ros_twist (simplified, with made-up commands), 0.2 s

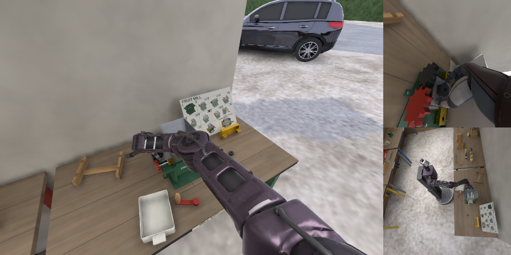R 660 -162 191, -11 -29 -95, 93 -37 0, 25, tips 12 13 104, 13 65 105, 5 36 62, -8 33 54, -18 32 48. Base. Head -29 38. Camera 128 -42 771, 68 -38 -62, -49 -87 0

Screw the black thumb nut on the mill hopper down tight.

twist: {linear: {x: -0.003, y: 0.000, z: 0.001}, angular: {x: 0.00, y: 0.00, z: 1.54}}
gripper: {position: 0.025}
thumb: {thumb_x: 0.000, thumb_y: 0.000, thumb_z: 0.000}
index: {index_x: 0.000, index_y: 0.000, index_z: 0.000}
middle: {middle_x: 0.000, middle_y: 0.000, middle_z: 0.000}
ring: {ring_x: -0.002, ring_y: 0.001, ring_z: 0.005}
little: {little_x: 0.000, little_y: 0.000, little_z: 0.000}
cmd_vel: {linear: {x: 0.000, y: 0.000}, angular: {z: 0.00}}
head: {pan: 0.00, tilt: 0.00}
